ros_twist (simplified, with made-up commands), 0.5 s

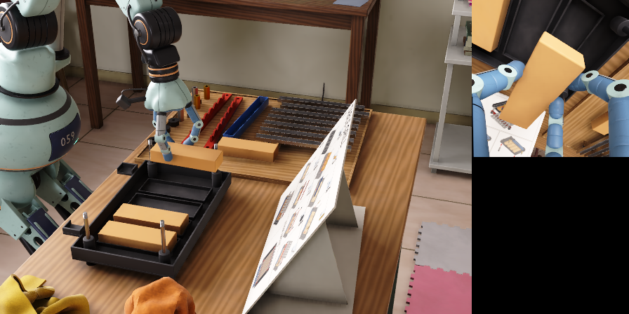R 475 -253 919, 13 -6 -99, -3 100 -7, 44, tips 0 -39 147, 17 19 143, -17 19 143. Base. Camera 1011 -1388 1585, -29 82 -48, 94 33 -1

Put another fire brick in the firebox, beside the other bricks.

twist: {linear: {x: -0.060, y: -0.090, z: -0.098}, angular: {x: -0.01, y: -0.01, z: 0.02}}
gripper: {position: 0.029}
thumb: {thumb_x: 0.000, thumb_y: 0.000, thumb_z: 0.000}
index: {index_x: 0.000, index_y: 0.000, index_z: 0.000}
middle: {middle_x: 0.000, middle_y: 0.000, middle_z: 0.000}
cmd_vel: {linear: {x: 0.000, y: 0.000}, angular: {z: 0.000}}
